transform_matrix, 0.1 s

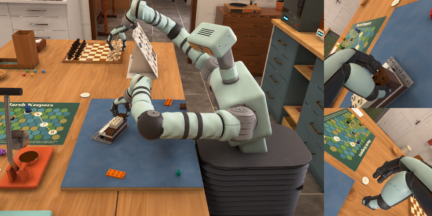R 592 -268 309, 0 0 -100, 99 -17 0, 39, tips 13 13 105, 21 65 105, 5 65 105. L 562 -37 83, 1 -1 -100, -92 40 -1, 26, tips 13 -19 104, 21 -57 105, 6 -58 105. Base. Camera 442 1098 775, -4 -87 -50, -100 3 3
right matrix: 0.171 0.985 -0.005 0.592 0.985 -0.171 -0.002 -0.268 -0.003 -0.004 -1.000 0.309; gripper: 0.039; thumb: 0.013 0.013 0.105; index: 0.021 0.065 0.105; middle: 0.005 0.065 0.105
left matrix: -0.396 -0.918 0.006 0.562 -0.918 0.396 -0.006 -0.037 0.004 -0.008 -1.000 0.083; gripper: 0.026; thumb: 0.013 -0.019 0.104; index: 0.021 -0.057 0.105; middle: 0.006 -0.058 0.105
base: 0.000 0.000 0.000

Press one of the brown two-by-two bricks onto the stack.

right matrix: 0.171 0.985 -0.005 0.593 0.985 -0.171 -0.002 -0.269 -0.003 -0.005 -1.000 0.309
left matrix: -0.396 -0.918 0.004 0.561 -0.918 0.396 -0.005 -0.037 0.004 -0.005 -1.000 0.081; gripper: 0.012; thumb: 0.014 -0.024 0.103; index: 0.020 -0.054 0.104; middle: 0.006 -0.056 0.104
